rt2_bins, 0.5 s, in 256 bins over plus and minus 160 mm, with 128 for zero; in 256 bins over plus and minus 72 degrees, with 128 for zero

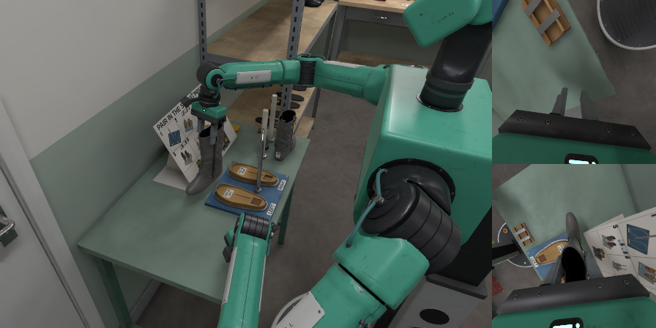R 634 -166 256, 1 17 -98, 96 -26 -3, 40. L 408 136 75, 27 -9 -96, -70 66 -26, 26. Base. Camera 198 667 906, 26 -73 -63, -93 -36 4

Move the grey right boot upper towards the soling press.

0 130 218 120 128 128 118 173 128 128 128 128 128 128 195 128 128 128
